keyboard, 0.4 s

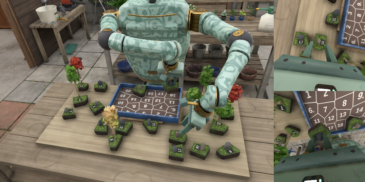R 110 632 854, 6 97 25, -97 0 23, 24. L 131 685 610, -48 87 13, 25 0 97, 40. Base. Camera 794, -5 62 79, 100 9 0

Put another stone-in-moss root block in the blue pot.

R> d3 f14 s1 i1 x24 L> a5 f11 w1
